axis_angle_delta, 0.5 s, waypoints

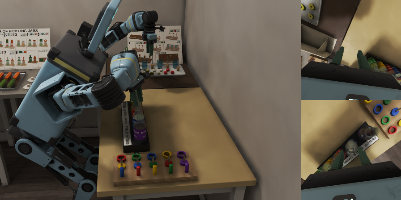R 403 -172 194, 19 -8 -98, -39 -92 0, 42. L 450 340 260, 0 -1 -100, 34 -94 1, 42. Base. Camera 466 -1449 861, -1 89 -46, 100 1 1

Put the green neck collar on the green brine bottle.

right position: 0.1 -6.9 3.5; rotation: 0.28 0.59 -0.76 5.9; gripper: 5.3
left position: 0.0 0.0 0.0
base: 0.0 0.0 0.0
